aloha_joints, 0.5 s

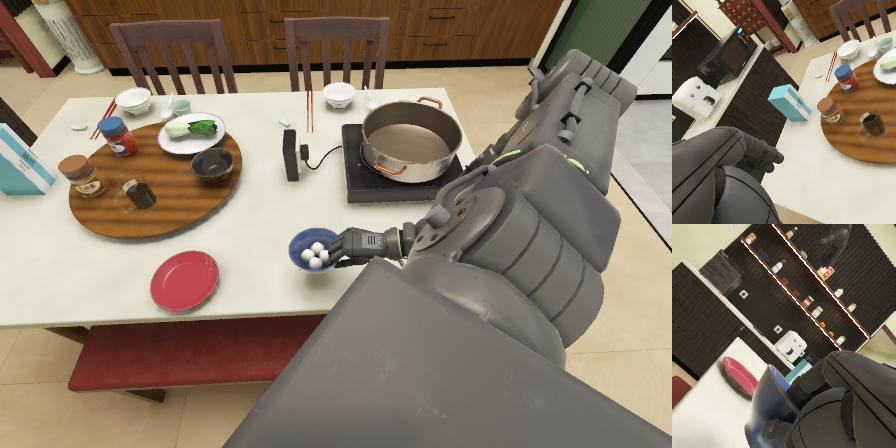R joints 26 90 -101 113 66 49 -17, 296 -321 104, 51 31 -80, 65 48 59, 0, tips 17 36 103, 17 47 105, 4 40 103, -10 39 101, -23 42 92. L joints 124 14 -111 88 -92 69 -105, 570 -11 446, 0 0 -100, -100 0 0, 81, tips 13 10 103, 18 -89 104, 3 -90 105, -11 -90 102, -24 -88 86. Torso joints 777. Camera 97 -61 688, 36 -47 -81, -80 -60 0
[2.169, 0.242, -1.932, 1.535, -1.606, 1.198, -1.833, 1.00, 0.013, 0.010, 0.103, 0.018, -0.089, 0.104, 0.003, -0.090, 0.105, -0.011, -0.090, 0.102, -0.024, -0.088, 0.086, 0.458, 1.576, -1.767, 1.975, 1.156, 0.863, -0.299, 0.00, 0.017, 0.036, 0.103, 0.017, 0.047, 0.105, 0.004, 0.040, 0.103, -0.010, 0.039, 0.101, -0.023, 0.042, 0.092, 0.777]

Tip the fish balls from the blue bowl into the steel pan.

[2.169, 0.243, -1.932, 1.536, -1.606, 1.198, -1.833, 1.00, 0.013, 0.010, 0.103, 0.018, -0.089, 0.104, 0.003, -0.090, 0.105, -0.011, -0.090, 0.102, -0.024, -0.088, 0.086, 0.460, 1.600, -1.761, 1.999, 1.150, 0.866, -0.299, 0.00, 0.018, 0.072, 0.077, 0.015, 0.020, 0.089, 0.004, 0.033, 0.099, -0.009, 0.035, 0.100, -0.023, 0.040, 0.091, 0.777]
